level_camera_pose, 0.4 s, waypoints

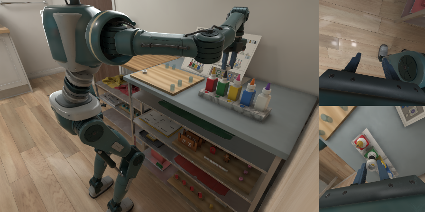R 315 275 793, 0 100 -1, 94 0 35, 30. L -450 847 1082, -1 100 -1, 71 0 -71, 61. Base. Camera 1309, 1 53 85, 100 -1 0
R579569448500600499594500535030 L388712520499600499571500429061 B500500500

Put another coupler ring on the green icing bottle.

R579571448500600499594500535024 L388712520500600500571500430061
